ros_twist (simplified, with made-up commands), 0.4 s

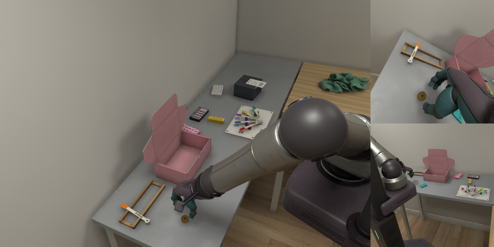R 382 299 55, 0 0 -100, 100 -3 0, 39, tips 15 19 124, 24 74 125, 6 74 125, -10 40 66, -21 39 60. Base. Camera -85 689 840, 60 -53 -59, -69 -72 -5

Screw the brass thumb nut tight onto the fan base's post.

twist: {linear: {x: 0.003, y: 0.004, z: -0.025}, angular: {x: 0.00, y: 0.00, z: 0.30}}
gripper: {position: 0.039}
thumb: {thumb_x: 0.000, thumb_y: 0.000, thumb_z: 0.000}
index: {index_x: 0.000, index_y: 0.000, index_z: 0.000}
middle: {middle_x: 0.000, middle_y: 0.000, middle_z: 0.000}
ring: {ring_x: 0.000, ring_y: 0.000, ring_z: 0.000}
little: {little_x: 0.000, little_y: 0.000, little_z: 0.000}
cmd_vel: {linear: {x: 0.000, y: 0.000}, angular: {z: 0.000}}
